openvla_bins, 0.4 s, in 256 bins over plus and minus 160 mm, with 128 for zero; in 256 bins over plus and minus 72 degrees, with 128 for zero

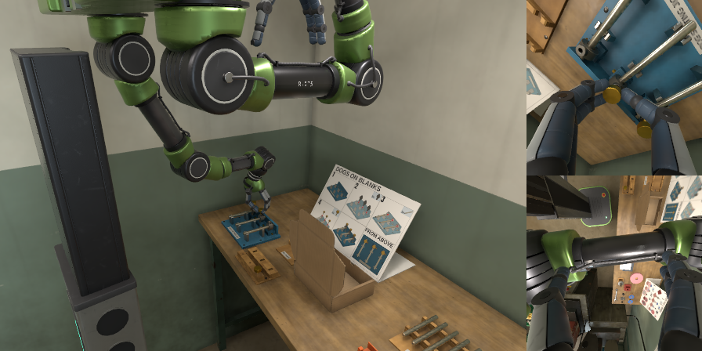R 48 -257 635, 0 92 39, 80 -24 55, 126, tips 0 -75 146, 12 74 147, -12 74 147. L -12 145 1460, 23 93 29, -91 9 41, 16, tips 0 17 144, 12 -15 146, -12 -16 146. Base. Camera 1642, 0 -92 -39

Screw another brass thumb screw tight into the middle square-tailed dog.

128 128 128 128 128 128 255 128 128 128 128 128 128 128 128 128 130 128 129 128 205 161 1 128 128 128 128 128 128 128 128 128 128 128 128
